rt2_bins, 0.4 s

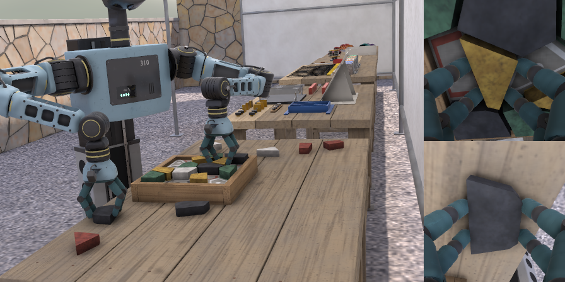R 380 -303 26, 0 0 -100, -68 -74 0, 48, tips 19 -31 131, 19 33 131, -19 33 131, -19 -33 131. L 380 110 68, 1 0 -100, -90 -43 0, 41, tips 19 27 131, 19 -30 130, -19 -19 131, -19 18 131. Base. Camera 1558 -927 464, -74 63 -21, 66 75 -7

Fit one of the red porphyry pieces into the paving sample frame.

0 128 128 147 128 128 127 180 128 128 128 128 128 128 128 128 128 128 128 128 130 163 152 128 128 118 87 128 142 129 128 116 129 128 108 128 128 149 128 128 128 128
